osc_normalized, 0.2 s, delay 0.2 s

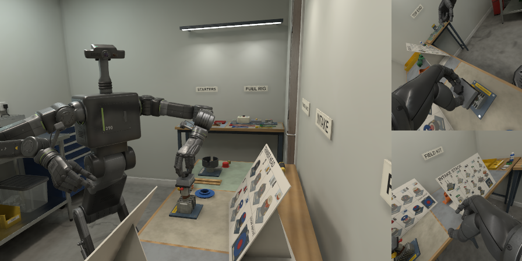R 463 -311 1101, 41 71 -57, 86 -50 -1, 28, tips 15 17 124, 15 77 125, 6 44 74, -10 40 66, -21 39 59. L 516 40 1046, -1 -2 -100, -11 99 -2, 32, tips 14 -23 123, 23 -70 125, 5 -70 124, -10 -41 57, -22 -41 52. Base. Camera 1265 -633 1420, -70 69 -20, 70 71 -3

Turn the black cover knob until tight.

[0.001, -0.003, -0.001, 0.000, 0.000, 0.000, 0.41, 0.000, 0.000, 0.000, 0.000, 0.000, 0.000, 0.000, 0.000, 0.000, 0.000, 0.000, 0.000, 0.000, 0.000, 0.000, -0.001, -0.005, -0.002, 0.007, 0.023, 0.459, 0.30, 0.000, 0.000, 0.000, 0.000, -0.004, 0.006, 0.000, 0.000, 0.000, 0.001, 0.001, 0.007, 0.004, 0.013, 0.018, 0.000, 0.000, 0.000]
